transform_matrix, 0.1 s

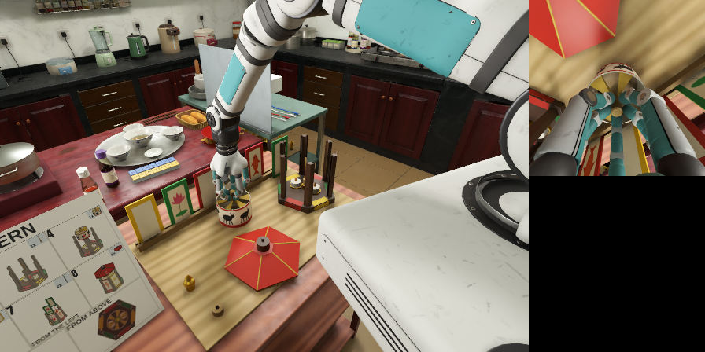R 649 202 105, 0 0 -100, 97 26 0, 19, tips 0 -18 147, 18 -6 146, 10 14 147, -10 14 147, -16 -5 147. Base. Camera -47 360 642, 77 -29 -56, -38 -93 -3
matrix: -0.259 0.966 -0.003 0.649 0.966 0.259 0.001 0.202 0.002 -0.003 -1.000 0.105; gripper: 0.019; thumb: 0.000 -0.018 0.147; index: 0.018 -0.006 0.146; middle: 0.010 0.014 0.147; ring: -0.010 0.014 0.147; little: -0.016 -0.005 0.147
base: 0.000 0.000 0.000

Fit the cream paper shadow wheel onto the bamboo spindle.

matrix: -0.259 0.966 -0.003 0.649 0.966 0.259 0.001 0.202 0.002 -0.003 -1.000 0.104; gripper: 0.000; thumb: 0.000 -0.012 0.146; index: 0.015 -0.005 0.146; middle: 0.006 0.009 0.146; ring: -0.006 0.009 0.146; little: -0.011 -0.003 0.146
